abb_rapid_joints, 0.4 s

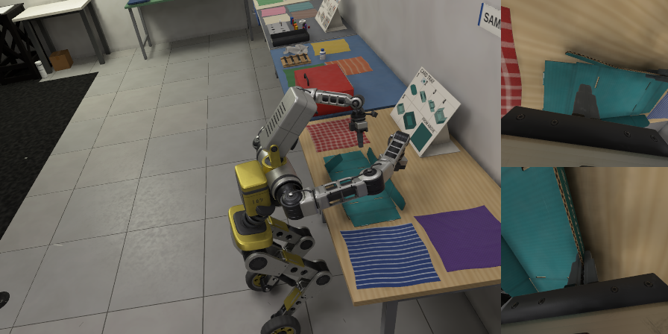R joints 99 11 -97 55 -68 100 -38, 510 -68 836, -26 3 -97, 96 -12 -26, 2. L joints 119 36 -117 81 -50 77 29, 500 156 886, -5 -31 -95, -11 -94 31, 0. Torso joints 228. Base. Camera -216 -1299 2006, 9 80 -59, 96 -23 -15
T_ROB_R: MoveAbsJ [99.5,11.0,-97.0,55.3,-67.7,100.4,-38.0], vmax, fine, tool0;
T_ROB_R: g_MoveTo 2.0;
T_ROB_L: MoveAbsJ [119.3,36.4,-116.8,81.2,-49.7,77.1,29.0], vmax, fine, tool0;
T_ROB_L: g_MoveTo 0.0;
Set_torso [228.0];
Set_base [0.0,0.0,0.0];

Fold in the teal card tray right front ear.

T_ROB_R: MoveAbsJ [99.3,11.0,-97.1,55.5,-67.8,100.3,-38.1], vmax, fine, tool0;
T_ROB_R: g_MoveTo 0.0;
T_ROB_L: MoveAbsJ [111.3,24.0,-114.4,57.3,-48.5,81.8,20.2], vmax, fine, tool0;
T_ROB_L: g_MoveTo 0.2;
Set_base [-0.1,0.0,0.0];
